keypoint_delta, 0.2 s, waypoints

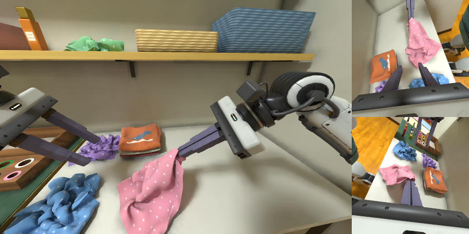R 23 217 247, -72 67 17, -13 -37 92, 2. L -227 206 243, 53 80 28, 14 25 -96, 56. Base. Head 0 25. Camera 1180, 0 42 91, 100 0 0

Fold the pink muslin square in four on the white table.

R530486516487484499488487490 L501506498521485494519490495 B500500500
